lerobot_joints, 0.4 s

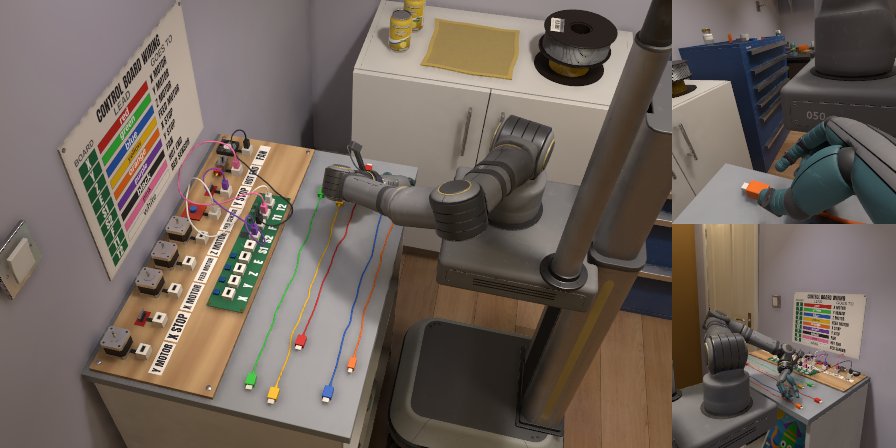R joints -75 78 -68 116 -151 -83 -2, 293 -56 893, 0 -77 -64, -100 0 0, 12, tips 12 22 105, 13 57 105, 5 36 62. Torso joints 572. Base. Camera 164 1054 1960, 17 -66 -74, -97 -24 0
{"j1.pos": -75.0, "j2.pos": 77.8, "j3.pos": -67.7, "j4.pos": 115.8, "j5.pos": -150.9, "j6.pos": -82.7, "j7.pos": -1.8, "grip.pos": 15, "thumb_x.pos": 12.3, "thumb_y.pos": 22.3, "thumb_z.pos": 104.5, "index_x.pos": 12.6, "index_y.pos": 56.8, "index_z.pos": 105.1, "middle_x.pos": 5.4, "middle_y.pos": 36.3, "middle_z.pos": 62.1, "t1.pos": 571.8, "forward.pos": 0.0, "left.pos": 0.0, "turn_left.pos": 0.0}

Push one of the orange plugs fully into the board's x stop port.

{"j1.pos": -72.5, "j2.pos": 82.7, "j3.pos": -66.0, "j4.pos": 115.1, "j5.pos": -146.9, "j6.pos": -79.9, "j7.pos": -3.8, "grip.pos": 15, "thumb_x.pos": 12.5, "thumb_y.pos": 22.4, "thumb_z.pos": 104.5, "index_x.pos": 12.4, "index_y.pos": 57.0, "index_z.pos": 105.1, "middle_x.pos": 5.3, "middle_y.pos": 36.5, "middle_z.pos": 61.9, "t1.pos": 570.8, "forward.pos": 0.1, "left.pos": 0.2, "turn_left.pos": 0.0}
